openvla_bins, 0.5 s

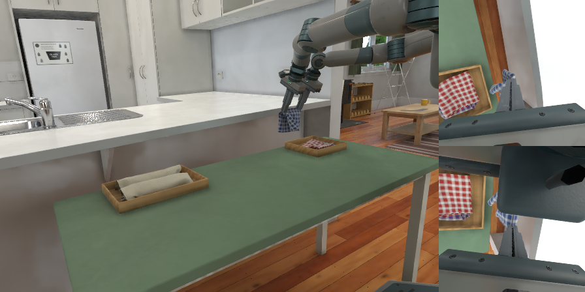R 426 -209 1591, -20 79 58, -49 -59 64, 2. L 335 -191 1538, -16 78 61, -50 -59 63, 2. Base. Camera 413, -5 -97 -25

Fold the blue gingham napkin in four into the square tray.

125 147 140 135 125 132 6 125 146 141 133 125 131 3 128 128 128
